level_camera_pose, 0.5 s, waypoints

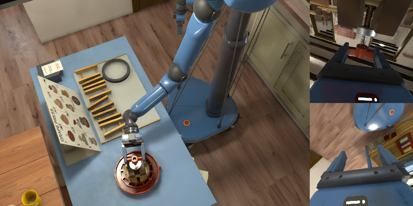R 131 1466 1423, 0 100 0, -7 0 -100, 94. L -116 1374 511, 13 1 -99, 99 0 13, 73. Base. Camera 2355, -2 86 51, 100 2 0
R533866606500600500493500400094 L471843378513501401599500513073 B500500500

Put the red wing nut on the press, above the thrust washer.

L471847378513501401599500513063
